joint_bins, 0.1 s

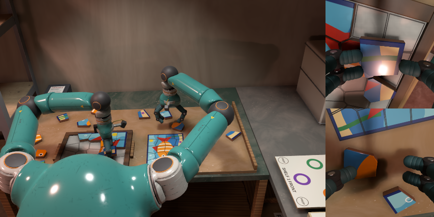R joints 121 65 -70 83 -84 97 141, 606 -206 62, 1 2 -100, 7 100 2, 59, tips 0 -38 137, 12 37 138, -12 38 138. L joints 123 48 -63 120 -79 99 -62, 391 27 62, -1 0 -100, -96 -29 0, 43, tips 0 32 130, 12 -28 131, -12 -28 131. Torso joints 267. Base. Camera -572 -308 900, 83 9 -55, 9 -100 -4

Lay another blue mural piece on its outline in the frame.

126 130 127 124 126 128 133 118 128 128 128 128 128 128 128 128 128 129 120 128 127 127 127 125 58 128 128 128 128 128 128 128 128 128 128 128 128 128
